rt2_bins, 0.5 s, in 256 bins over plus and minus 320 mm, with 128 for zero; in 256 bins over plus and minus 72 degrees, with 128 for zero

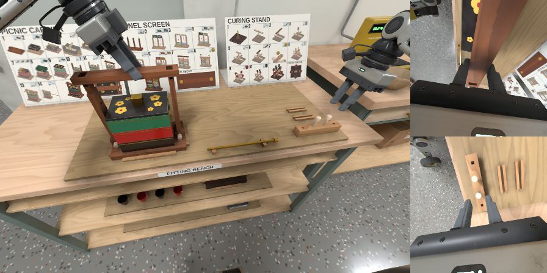R 487 -507 131, 0 21 -98, 100 1 0, 28. L 545 79 259, 0 -42 -91, 100 0 -1, 35. Base. Head -10 46. Camera 119 -14 446, 68 -12 -72, -17 -98 0

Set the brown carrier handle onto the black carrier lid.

0 128 128 128 128 128 128 190 128 128 119 128 128 128 254 128 128 128 128 128
